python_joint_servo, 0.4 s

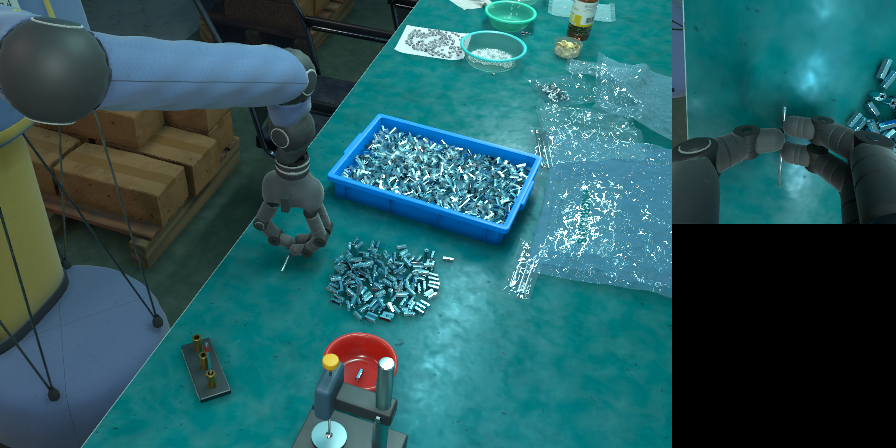R joints 101 24 -117 105 -66 4 163, 720 -61 27, -1 0 -100, 99 12 -1, 0, tips 0 -11 159, 15 8 160, -15 8 160. Torso joints 624. Camera 1170 -1036 978, -27 72 -64, 93 37 2
arm.servo_j([1.755, 0.414, -2.038, 1.828, -1.154, 0.068, 2.840])
arm.gripper.move(0.000)
arm.move_thumb(0.000, -0.011, 0.159)
arm.move_index(0.015, 0.008, 0.160)
arm.move_middle(-0.015, 0.008, 0.160)
torso.move(0.624)

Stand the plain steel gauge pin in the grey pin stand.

arm.servo_j([1.783, 0.547, -2.006, 1.955, -1.093, -0.032, 2.938])
arm.move_thumb(0.000, -0.009, 0.157)
arm.move_index(0.015, 0.006, 0.159)
arm.move_middle(-0.015, 0.005, 0.159)
